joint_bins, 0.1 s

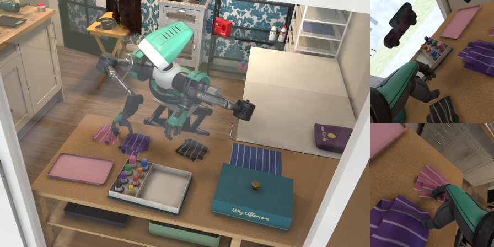R joints 134 2 -105 83 101 -100 146, 524 53 826, -7 20 -98, 34 -92 -21, 68, tips 15 5 125, 23 88 126, 6 89 126, -10 40 66, -21 39 60. L joints 140 93 -89 131 84 -86 42, 466 325 929, -1 -1 -100, -100 -7 1, 34, tips 15 -23 125, 24 -71 125, 6 -71 125, -10 -40 66, -22 -39 59. Torso joints 88. Base. Camera 1556 1143 1993, -67 -46 -59, -60 79 7

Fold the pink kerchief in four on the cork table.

129 127 128 126 129 126 128 179 128 129 128 128 127 128 127 127 128 128 128 128 128 128 128 128 128 128 128 128 128 128 89 128 128 128 128 128 128 128 128 128 128 128 128 128 128 128 128 128 128 128
